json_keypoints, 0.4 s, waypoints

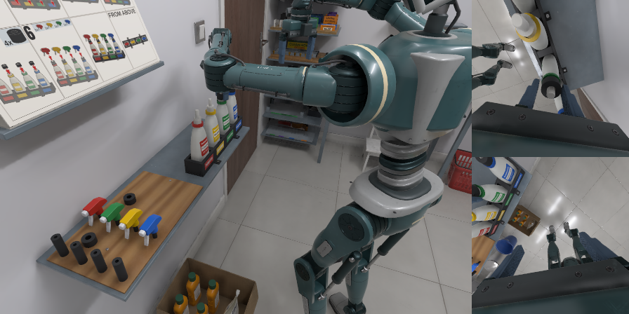R 411 69 355, 0 0 -100, 0 -100 0, 110. L 568 280 203, 1 1 -100, 99 11 1, 43. Base. Camera -356 733 611, 72 -40 -56, -48 -87 1
{"right": {"points": [410.6, 68.5, 475.2, 410.9, 133.6, 355.3, 410.8, 3.6, 355.1]}, "left": {"points": [567.3, 278.7, 323.0, 599.2, 283.5, 203.3, 536.6, 276.4, 202.9]}, "base": [0.0, 0.0, 0.000]}

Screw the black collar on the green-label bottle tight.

{"right": {"points": [410.9, 68.4, 475.1, 411.1, 133.6, 355.2, 410.9, 3.6, 355.1]}, "left": {"points": [568.5, 279.1, 323.7, 587.1, 294.0, 203.8, 549.7, 267.0, 203.5]}}
